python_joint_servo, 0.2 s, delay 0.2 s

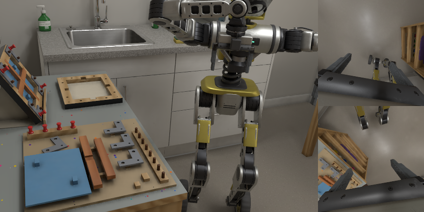R joints 119 31 -92 100 -63 98 -109, 392 -97 293, 0 0 -100, 0 100 0, 110. L joints 108 58 -95 105 -78 97 -133, 423 269 204, 0 0 -100, 0 -100 0, 110. Torso joints 369. Base. Camera 1495 -292 671, -89 -4 -45, -7 100 6
right.servo_j([2.075, 0.544, -1.599, 1.753, -1.102, 1.718, -1.903])
right.gripper.move(0.110)
left.servo_j([1.881, 1.017, -1.664, 1.838, -1.368, 1.692, -2.315])
left.gripper.move(0.110)
torso.move(0.369)
base.move(0.000, 0.000, 0.000)

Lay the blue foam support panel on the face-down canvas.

right.servo_j([2.074, 0.547, -1.599, 1.753, -1.102, 1.718, -1.905])
left.servo_j([1.881, 1.013, -1.664, 1.836, -1.368, 1.693, -2.313])
base.move(0.103, -0.012, -0.225)
